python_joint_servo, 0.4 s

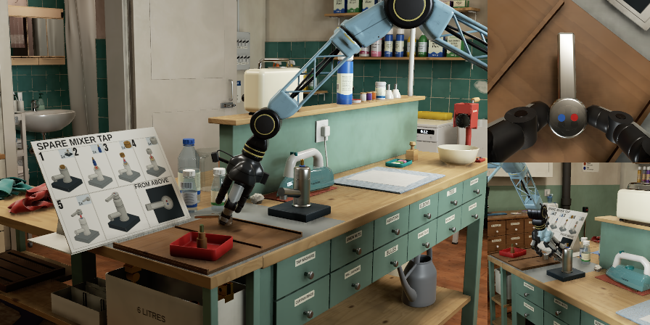R joints -39 55 -3 81 4 20 85, 780 532 47, 33 22 -92, 63 -78 4, 33, tips 0 -30 175, 30 104 172, 0 26 177, -30 102 173. Torso joints 570. Camera -391 1740 482, 66 -73 -17, -74 -67 0
arm.servo_j([-0.675, 0.956, -0.055, 1.419, 0.065, 0.357, 1.479])
arm.gripper.move(0.033)
arm.move_thumb(0.000, -0.030, 0.175)
arm.move_index(0.030, 0.104, 0.172)
arm.move_middle(0.000, 0.026, 0.177)
arm.move_ring(-0.030, 0.102, 0.173)
torso.move(0.570)

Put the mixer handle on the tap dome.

arm.servo_j([-0.558, 0.839, 0.057, 1.491, 0.005, 0.416, 1.370])
arm.gripper.move(0.018)
arm.move_thumb(0.000, -0.005, 0.165)
arm.move_index(0.030, 0.095, 0.176)
arm.move_middle(0.000, -0.013, 0.159)
arm.move_ring(-0.030, 0.097, 0.176)
